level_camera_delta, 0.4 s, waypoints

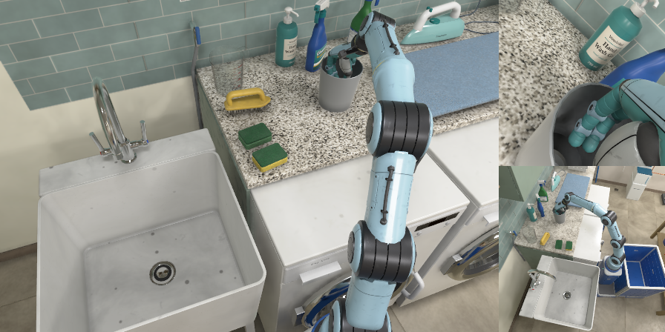R 293 785 1050, 9 99 -5, -45 8 89, 33, tips 18 30 148, 28 78 149, 7 83 150, -12 48 78, -26 47 70. Camera 1223, -1 76 65, 100 1 0

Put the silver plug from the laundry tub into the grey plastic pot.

R501405498504500505489t500509498i500496499m500494498r500499500l501500500
